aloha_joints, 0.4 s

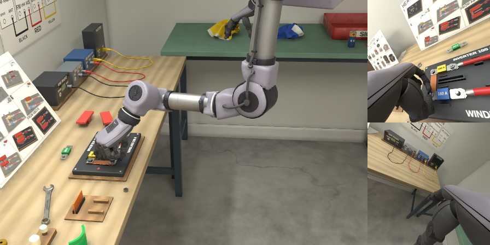R joints -26 60 114 35 -44 31, 408 -474 183, 0 0 -100, 100 0 0, 96, tips 15 -12 123, 26 105 124, 5 106 125, -16 106 122, -40 102 103. L joints -4 5 87 -26 -62 60, 431 384 37, -1 0 -100, -64 -77 1, 1, tips 15 -34 108, 22 -56 110, 5 -45 63, -12 -43 56, -28 -41 51. Torso joints 638. Base. Camera -304 1189 704, 46 -76 -46, -86 -50 -3
[-0.065, 0.093, 1.517, -0.458, -1.082, 1.039, 0.01, 0.015, -0.034, 0.108, 0.022, -0.056, 0.110, 0.005, -0.045, 0.063, -0.012, -0.043, 0.056, -0.028, -0.041, 0.051, -0.457, 1.053, 1.994, 0.604, -0.765, 0.541, 1.00, 0.015, -0.012, 0.123, 0.026, 0.105, 0.124, 0.005, 0.106, 0.125, -0.016, 0.106, 0.122, -0.040, 0.102, 0.103, 0.638, 0.000, 0.000, 0.000]

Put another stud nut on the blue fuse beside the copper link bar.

[-0.138, 0.356, 1.639, 0.415, -0.861, -0.108, 0.00, 0.016, -0.042, 0.104, 0.021, -0.049, 0.106, 0.005, -0.045, 0.063, -0.012, -0.043, 0.056, -0.028, -0.041, 0.051, -0.457, 1.052, 1.995, 0.602, -0.765, 0.542, 1.00, 0.015, -0.012, 0.123, 0.026, 0.105, 0.124, 0.005, 0.106, 0.125, -0.016, 0.106, 0.122, -0.040, 0.102, 0.103, 0.638, 0.000, 0.000, 0.000]
